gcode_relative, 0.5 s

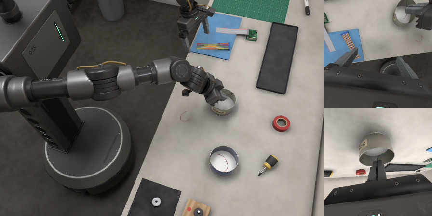R 757 123 69, 49 34 -81, -55 84 2, 2. L 604 280 175, 28 -9 -96, -35 -94 -2, 110. Camera 817 -546 1088, -23 46 -86, 94 34 -6

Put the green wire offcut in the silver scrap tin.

T1 G91 G1 X1.0 Y1.1 Z-37.6 A-0.3 B-0.2 C0.6 S5.3
